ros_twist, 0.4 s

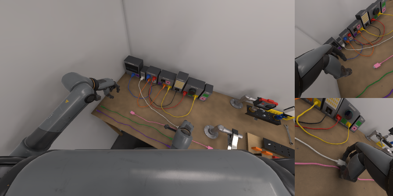R 289 -225 823, 4 -2 -100, 70 -71 5, 6, tips 17 28 108, 25 57 110, 6 44 69, -13 40 61. L 454 202 1002, 3 -5 -100, -85 53 -5, 13, tips 25 -24 124, 26 -72 125, 6 -35 76, -12 -33 68. Base. Head 0 58. Camera 118 1 1487, 53 0 -85, 0 -100 0

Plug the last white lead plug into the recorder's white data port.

right_twist: {linear: {x: 0.033, y: 0.019, z: 0.113}, angular: {x: 0.01, y: 0.00, z: 0.19}}
right_gripper: {position: 0.000}
right_thumb: {thumb_x: 0.002, thumb_y: 0.019, thumb_z: -0.007}
right_index: {index_x: 0.000, index_y: -0.017, index_z: -0.009}
right_middle: {middle_x: 0.000, middle_y: 0.000, middle_z: -0.007}
right_ring: {ring_x: 0.000, ring_y: 0.003, ring_z: -0.004}
left_twist: {linear: {x: 0.022, y: -0.074, z: -0.020}, angular: {x: 0.12, y: -0.39, z: -0.37}}
left_gripper: {position: 0.013}
left_thumb: {thumb_x: 0.000, thumb_y: 0.000, thumb_z: 0.000}
left_index: {index_x: 0.000, index_y: 0.000, index_z: 0.000}
left_middle: {middle_x: 0.000, middle_y: 0.000, middle_z: 0.000}
left_ring: {ring_x: 0.000, ring_y: 0.000, ring_z: 0.000}
cmd_vel: {linear: {x: 0.000, y: 0.000}, angular: {z: 0.000}}
head: {pan: 0.00, tilt: 0.00}
